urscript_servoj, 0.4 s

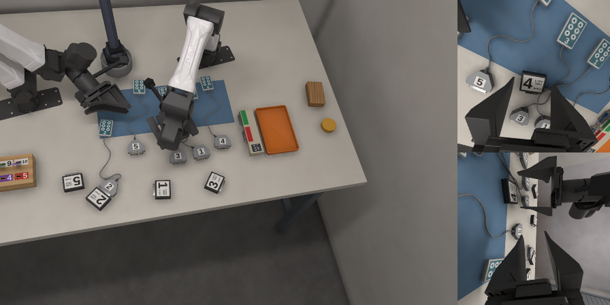R joints 79 -26 169 -24 142 111, 223 -33 895, 88 38 -30, 25 16 95, 40. L joints 37 27 89 74 82 44, 276 68 855, -23 0 -97, -12 99 2, 71. Camera 887 -165 1984, -35 30 -89, 39 91 15
servoj([1.3782, -0.4505, 2.9462, -0.4231, 2.4785, 1.9303]) # right
rq_move(119) # right
servoj([0.6504, 0.4758, 1.5592, 1.2879, 1.4299, 0.7622]) # left
rq_move(14) # left

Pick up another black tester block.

servoj([0.6477, 0.4800, 1.5940, 1.2422, 1.4236, 0.7599]) # left
